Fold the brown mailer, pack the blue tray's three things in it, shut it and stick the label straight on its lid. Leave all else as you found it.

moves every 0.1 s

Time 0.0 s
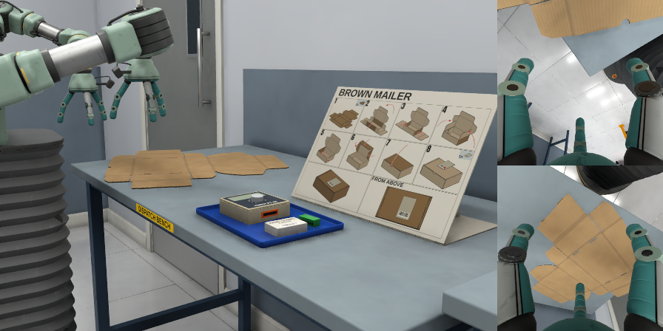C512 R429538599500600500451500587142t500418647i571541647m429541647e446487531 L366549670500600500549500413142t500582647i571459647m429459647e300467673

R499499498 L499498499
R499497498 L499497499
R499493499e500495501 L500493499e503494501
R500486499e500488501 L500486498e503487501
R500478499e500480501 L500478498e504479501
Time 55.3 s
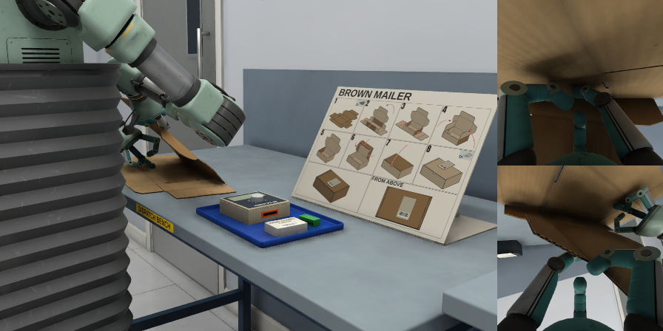C512 R444545591527562574446446565010t500500647i517509608m483510608e485532513 L426582638566575494465537586013t500494643i516491608m484490608e320524625

Lt500542514
hold
R500500502i500500501 Lt500542514
Rt500499500e503496501
Ri500500502
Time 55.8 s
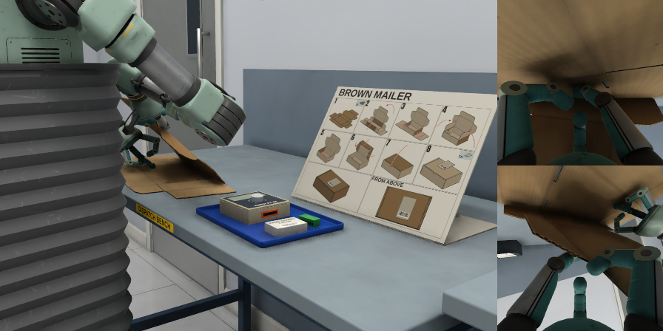C512 R444545591527562574446446564010t500500647i517509608m483510608e485532513 L426582638566575494465537586012t500495643i516491608m484490608e320524625

Lt500542514
R503500503
R516492508500499502500i500501502
R531484515500499505500
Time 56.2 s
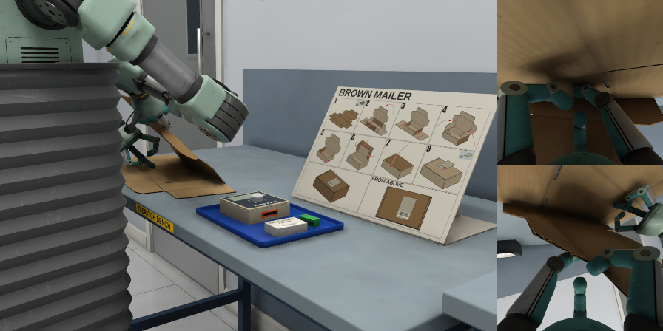C512 R446544592525562574446445564010t500500646i516509608m483510608e486530513 L426582638566575494466537586012t500496644i516491608m484490608e320524625

R545476521500498508500
R550474523501498510500
R555476525500498511500 Lt500540513
R558481526500498513500t500499501
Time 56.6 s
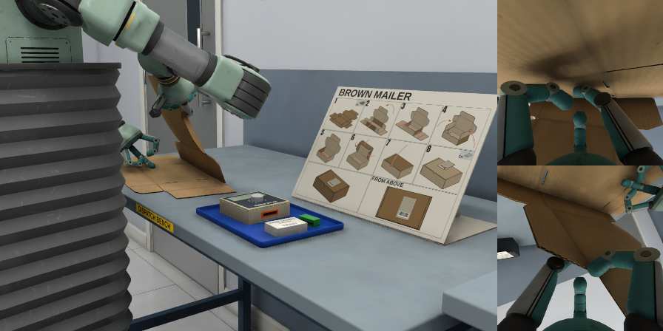C512 R461536598518564575451440563010t500500646i516511607m483510608e498518509 L426582638566575494466537586012t500496644i516491608m484490608e320524625

R561486527500498515500i501499503
R563491527500498517500 Lt500540513
R562496527500499517500i500499500 Lt500540513
R560501525499499516500t500501500i500500499 Lt500540513
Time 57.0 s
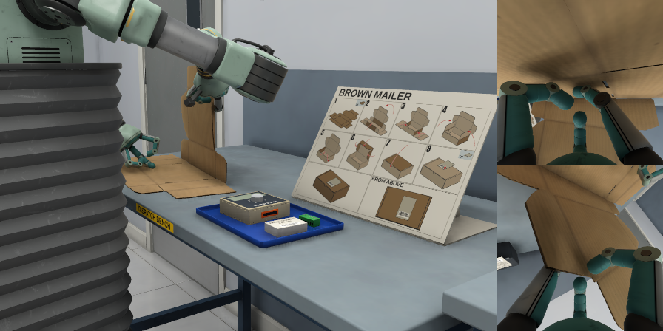C512 R480534607504567574461433563011t500499647i517510610m483510608e505510502 L426582638566575494465537586012t500495644i516491608m484490608e320523625

R557507521498499513500
R554510515497499510500i500500499
R549513506497499508500
R545514496496498505500 Lt500540514
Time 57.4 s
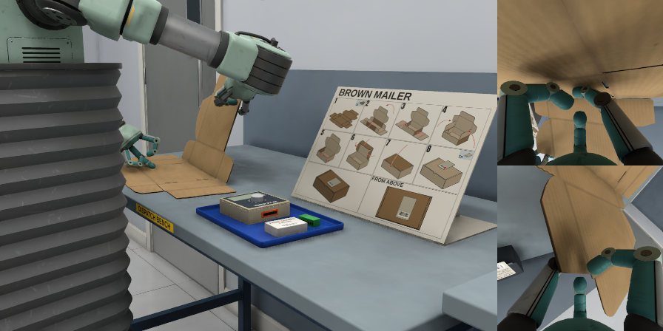C512 R495537611496569572468431565010t500500647i517510609m483510608e507506500 L426582638566575494465537586012t500494643i516491608m484490608e320523625

R541513485494498502500 Lt500540514
R537511477492498500500
R534510471491499498500
R529510467489499497500
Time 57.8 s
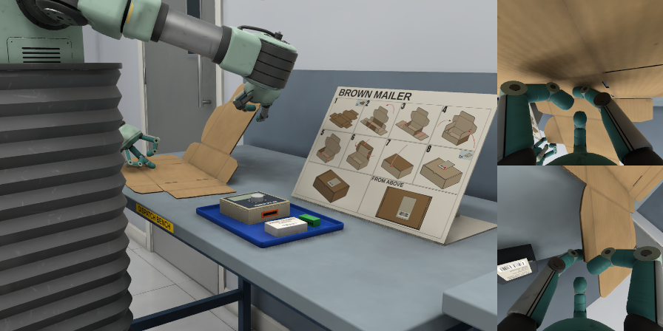C512 R509541603494575566467436570010t500500647i517510609m483510608e509503496 L426582638566575494465537586012t500495644i516491608m484490608e320523625

R514508461487501497500
R495505456483503498500 L496520498
R473502453481505498500 L496517497
R458500452479506498500 L496515496t500539513
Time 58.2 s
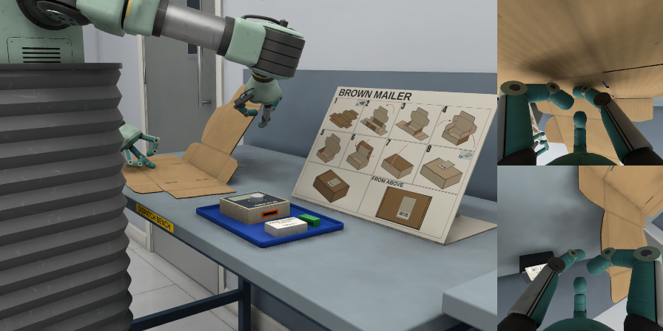C512 R507543589498585552468450581010t500500647i517510609m483510608e512498489 L426582638566575494465537586012t500496644i516491608m484490608e320523625

R450499452479507498500 L497512496t500539513
R449499455480507499500 L497510496
R462499467485505499500 Lt500538512
R478499481
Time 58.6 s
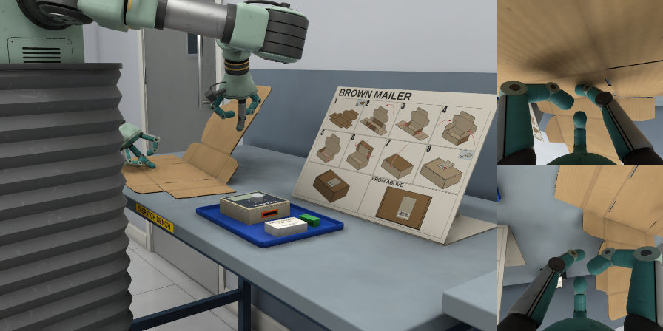C512 R494544575502594535473467591010t500500647i517510609m483510608e514491488 L426581637565575494465537586009t500500646i516491608m484490608e320523625

R490499492 Lt500535511
hold
Lt500533510
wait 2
Lt500532510
